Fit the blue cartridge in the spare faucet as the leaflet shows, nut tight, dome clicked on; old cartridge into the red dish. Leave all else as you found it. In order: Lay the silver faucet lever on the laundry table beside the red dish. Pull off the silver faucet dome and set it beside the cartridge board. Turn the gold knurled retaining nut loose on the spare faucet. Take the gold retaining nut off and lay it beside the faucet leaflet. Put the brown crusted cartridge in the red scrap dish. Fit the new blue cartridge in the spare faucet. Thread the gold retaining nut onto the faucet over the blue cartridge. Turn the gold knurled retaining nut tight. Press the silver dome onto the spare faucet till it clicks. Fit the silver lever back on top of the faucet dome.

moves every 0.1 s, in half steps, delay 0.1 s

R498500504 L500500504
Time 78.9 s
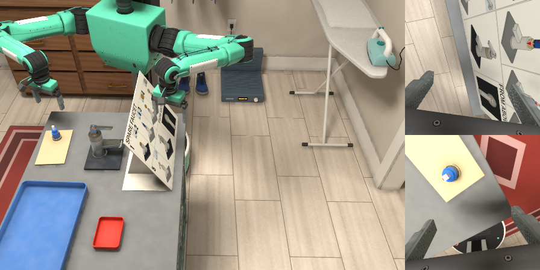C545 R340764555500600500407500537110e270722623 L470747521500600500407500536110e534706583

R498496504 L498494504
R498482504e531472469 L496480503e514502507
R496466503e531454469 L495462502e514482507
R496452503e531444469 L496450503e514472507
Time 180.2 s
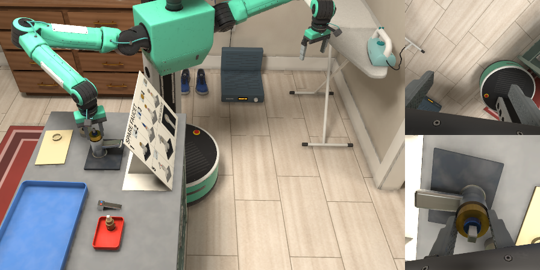C545 R394770515500600500408500462044e324693579 L623733611500600500414500449110e613694704

R496504503500500500490
R496504503501530498490
R496504503501574498500
R496504503501602498500
R496504503501608498500
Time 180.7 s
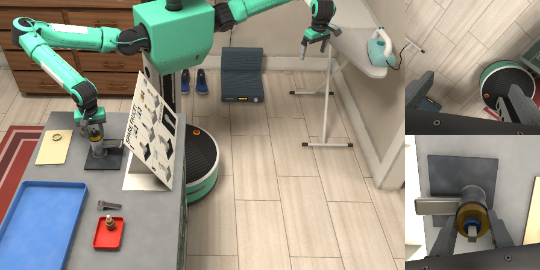C545 R394770515500600500400500496044e325692579 L623733611500600500414500449110e613694704

R496504503501610498500
R496504503500610500500e510508471
R496504503498610499500
R496504503498610499500
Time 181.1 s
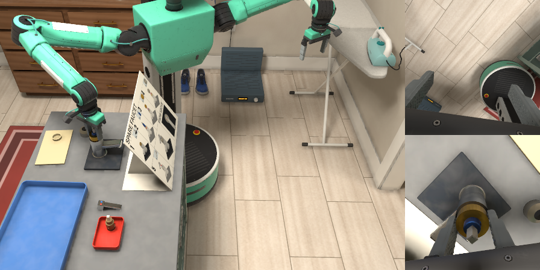C545 R394770515500600500428500569044e326688578 L622733611500600500414500449110e613695704

R496504503498608499500
R496504503498608499500
R496504503498610499500
R496504503498610499500
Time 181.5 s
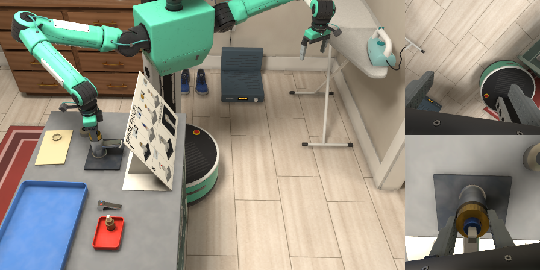C545 R394770515500600500499500600044e328685578 L622733611500600500414500449110e613695704

R497504501498610499500
R497504501498610499500
R497504501498610499500
R497504501498608499500
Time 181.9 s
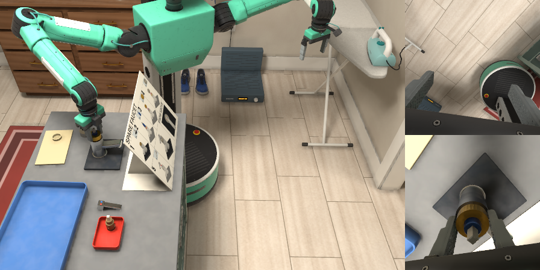C545 R394770515500600501572499570044e330681578 L622733611500600500414500449110e613695704

R497504501499608502500e525474472
R497504501499610502500
R497504501500610500500
R497504501500610500500
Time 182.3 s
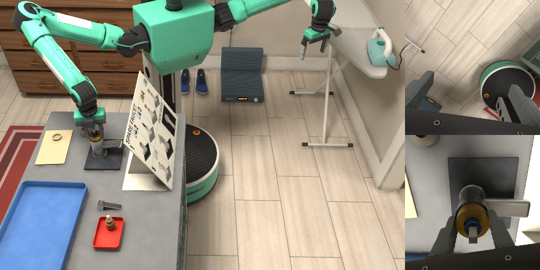C545 R394770515501600500600499497044e334674578 L622733611500600500414500449110e613694703

R497504501500610500500
R497504501500610500500
R497504501500610500500
R497504501500608500500
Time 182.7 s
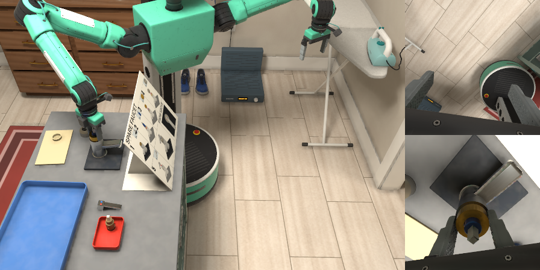C545 R394771515501600500567499426044e340666577 L622733611500600500414500449110e613694704

R497504501500578500500
R497502501500534500500
hold
R497502501500500500500
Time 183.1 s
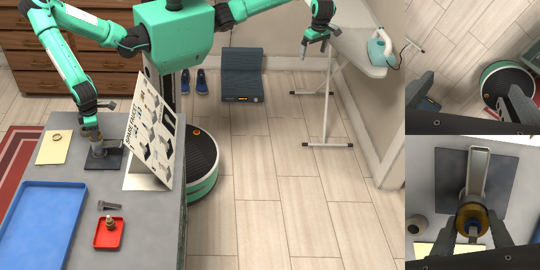C545 R394771515501600500528499404044e343662577 L622733611500600500414500449110e613694704

hold
R496502503
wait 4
R496502503500500500510
hold
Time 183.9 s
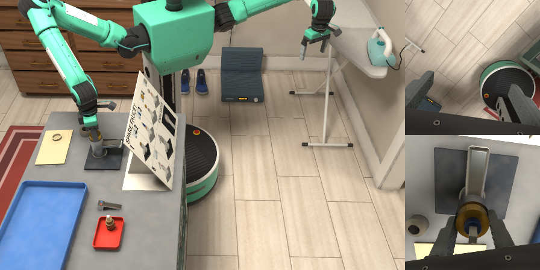C545 R395771515501600500528500404053e344662577 L623733611500600500414500449110e613694704

hold
hold
R494502499500474500500
R496502500500432500500
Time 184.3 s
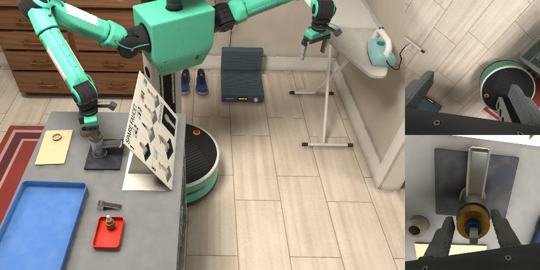C545 R395771515500600500534500406054e343663577 L623733611500600500414500449110e613694704

R496502500500402500500
R495502502500390500500
R493502501500390500500
R495500502500390500500
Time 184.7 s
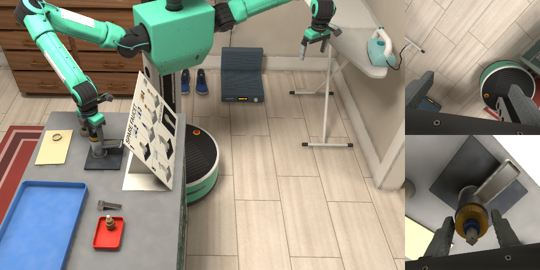C545 R395771515501600500589499455054e336671578 L622733611500600500414500449110e613694704

R495500502500390500500
R495502502500390500500
R493504501500390500500
R493502501500390500500
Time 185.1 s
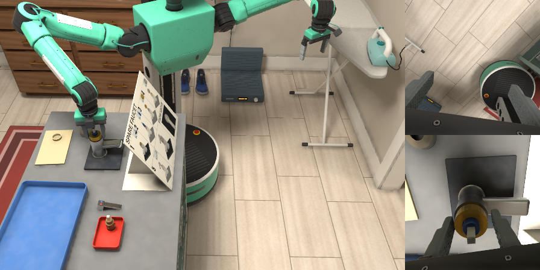C545 R395771515500600500594500533054e331679578 L623733611500600500414500449110e613694704

R495502502500390500500
R495502502500390500500
R496502503500390500500
R494502504500390500500
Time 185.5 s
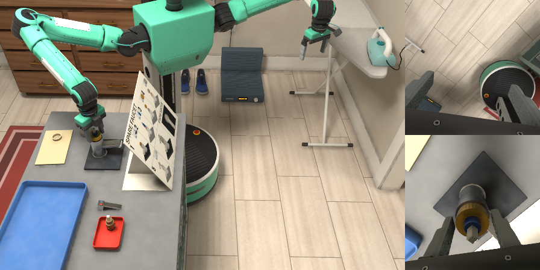C545 R395771515500600500542500591054e328684578 L623733611500600500414500449110e613694704

R494504504500388500500
R495504502500388500500
R496504503500390500500
R496502503500390500500
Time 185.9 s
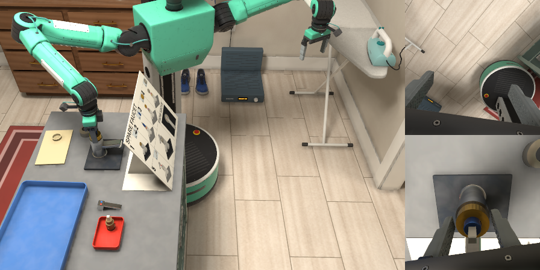C545 R395771515500600500464500593054e326688579 L623733611500600500414500449110e613694704

R496502503500390500500
R495502502502390501500
R495504502502390501500
R495504502500388500500
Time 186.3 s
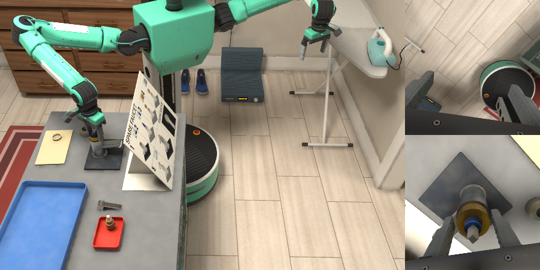C545 R395771515500600500408500539054e325691578 L623733611500600500414500449110e613694704

R494504504500388500500
R496502504500390500500
R496504503500414500500
R495504502500456500500
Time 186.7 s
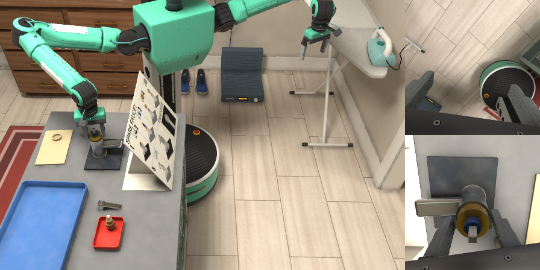C545 R395771515501600500407500463054e324693579 L623733611500600500414500449110e613694704

R495504502
hold
R496502503500500500460
R496504503500500500460
R495504502500500500460
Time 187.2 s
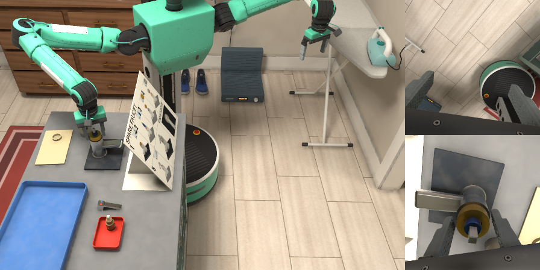C545 R395770515500600499408500462044e324693579 L623733611500600500414500449110e613694704

R496504503500500500490
R496504503500524500490
R496504503501568498490
R496504503501600498500
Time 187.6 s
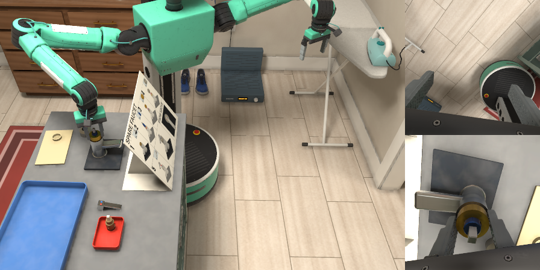C545 R395770515500600499403500474044e324693579 L622733611500600500414500449110e613694704

R496504503501612498500
R496504503501614498500e511510470
R498504504501614498500
R498504504501614498500
